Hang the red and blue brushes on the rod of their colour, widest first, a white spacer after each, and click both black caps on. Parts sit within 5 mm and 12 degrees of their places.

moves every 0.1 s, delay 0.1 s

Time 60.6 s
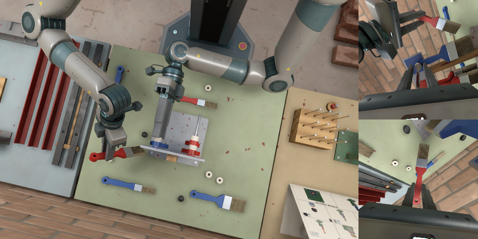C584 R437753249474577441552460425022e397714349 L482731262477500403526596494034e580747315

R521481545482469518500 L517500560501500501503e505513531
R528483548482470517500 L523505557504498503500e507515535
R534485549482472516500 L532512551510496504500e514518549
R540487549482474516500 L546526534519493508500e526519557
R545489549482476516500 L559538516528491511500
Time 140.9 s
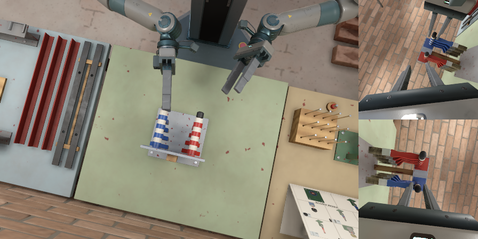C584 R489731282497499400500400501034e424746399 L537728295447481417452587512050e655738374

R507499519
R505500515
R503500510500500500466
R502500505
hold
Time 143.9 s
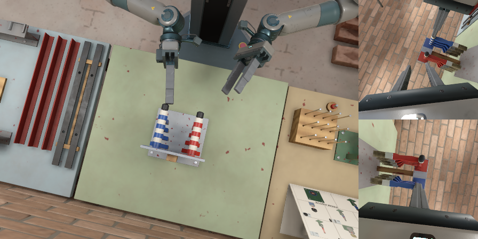C584 R491731287497499400500400501002e425746403 L537728295447482417452587512050e655738374

hold
R500499501
R497499496e495499494
R495499491e494498490
R494499488
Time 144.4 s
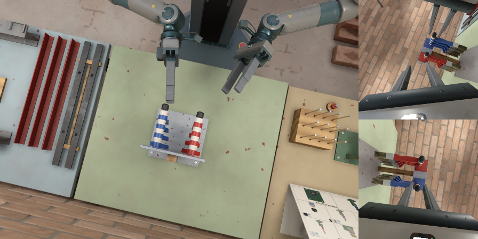C584 R491731288497499400500400501034e425746404 L537728296447481417452587512050e655738374

R494500488
R495499491
R497499495500500500466
hold
R500499499
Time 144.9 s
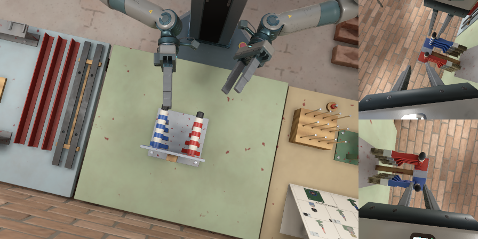C584 R489731284497500400500400500021e423746400 L537728295447482417452587512050e655738374

hold
hold
hold
hold
hold
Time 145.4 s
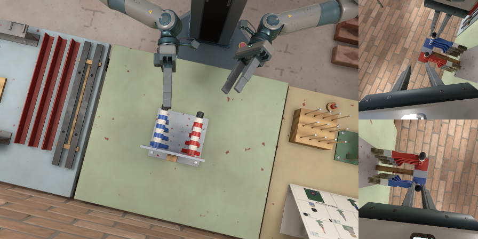C584 R489731284497499400500400501021e423746400 L537728296447481417452587512050e655738374

R500499500
R500499501
R500499502
R500499503
hold
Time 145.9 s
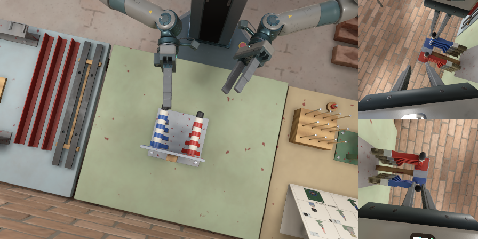C584 R489731284497499400500400501021e423746400 L537728295447481417452587512050e655738374

hold
R501499503
hold
hold
hold
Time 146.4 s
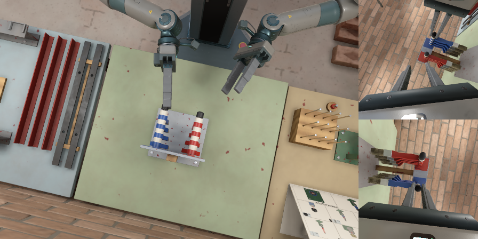C584 R489731284497499400500400501021e423746400 L537728295447482417452587512050e655738374

hold
hold
hold
hold
hold
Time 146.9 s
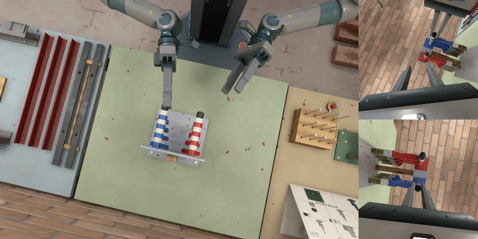C584 R489731284497499400500400501021e424746400 L537728295447482417452587512050e655738374

hold
hold
hold
R501499502
R501499501500500500511
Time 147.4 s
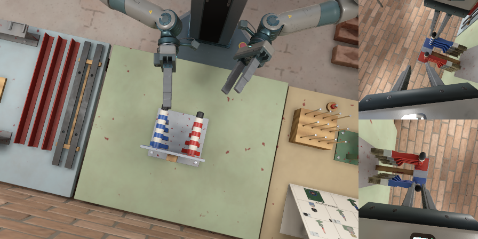C584 R489731284497499400500400501021e424746400 L537728295447482417452587512050e655738374

hold
hold
R501499506
R503500513500499500518
R507505526499495500500
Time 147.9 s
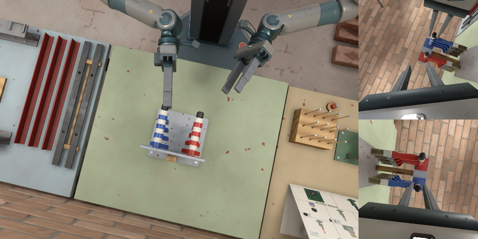C584 R489731284497499400500400500032e424746400 L537728295447482417452587512050e655738374

R512510537499490500500e477483527
R516519542499481500500e458469527
R517526542499475500500e447459520
R516529537500473500500e447458512
R513527530500475500500
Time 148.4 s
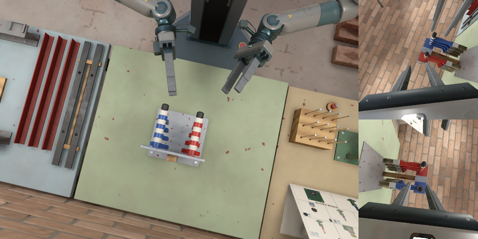C584 R493735295510498401500400502050e413738409 L537728296447481417452587512050e655738374

R510520522501481500500
R507514514501487501500
R504508508501492501500
hold
R501501502
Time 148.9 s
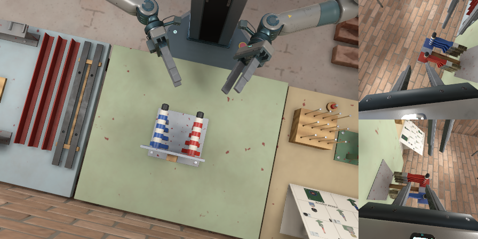C584 R498744306538499408500400501050e401727410 L537728295447481417452587512050e655738374

hold
hold
hold
hold
R501498500
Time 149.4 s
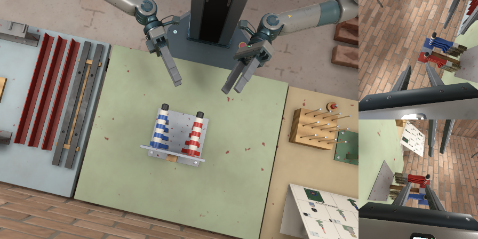C584 R498744306540499408500400501050e400727410 L537728296447481417452587512050e655738374

hold
hold
hold
hold
hold
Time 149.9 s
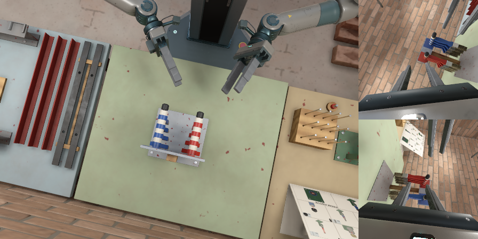C584 R498744306540499408500400501050e400727410 L537728296447482417452587512050e655738374

hold
hold
hold
hold
hold
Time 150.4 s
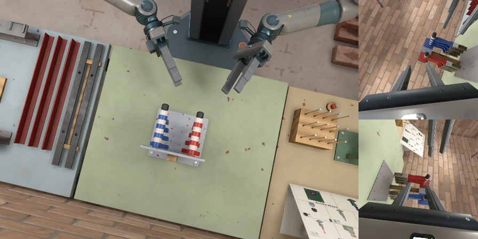C584 R498744306540499408500400501050e400727410 L537728296447481417452587512050e655738374

hold
hold
hold
hold
hold
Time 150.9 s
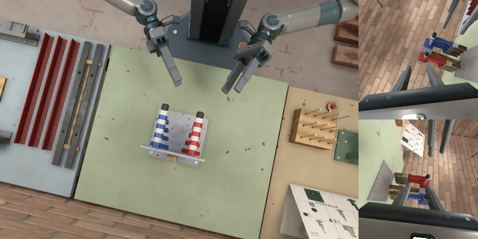C584 R498744306540499408500400501050e400727410 L537728296447481417452587512050e655738374

hold
hold
hold
hold
hold
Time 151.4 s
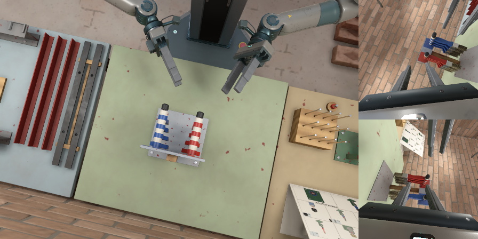C584 R498744306540499408500400501050e400727410 L537728296447481417452587512050e655738374

done
